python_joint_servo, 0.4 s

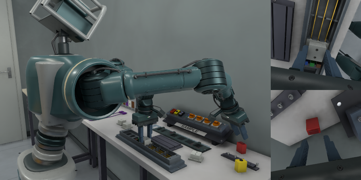R joints 101 41 -121 74 -100 53 -120, 644 -342 933, 44 -16 -88, 35 94 0, 36. L joints 95 -1 -107 99 -88 74 9, 336 -79 902, 1 1 -100, -100 0 -1, 35. Torso joints 402. Base. Camera -203 -780 1288, 56 81 -18, 82 -57 -1
right.servo_j([1.765, 0.723, -2.116, 1.286, -1.746, 0.924, -2.095])
right.gripper.move(0.036)
left.servo_j([1.656, -0.016, -1.859, 1.728, -1.535, 1.287, 0.155])
left.gripper.move(0.035)
torso.move(0.402)
base.move(0.000, 0.000, 0.000)

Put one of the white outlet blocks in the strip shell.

right.servo_j([1.760, 0.722, -2.117, 1.283, -1.749, 0.920, -2.089])
right.gripper.move(0.046)
left.servo_j([1.655, -0.017, -1.861, 1.727, -1.536, 1.287, 0.157])
left.gripper.move(0.000)
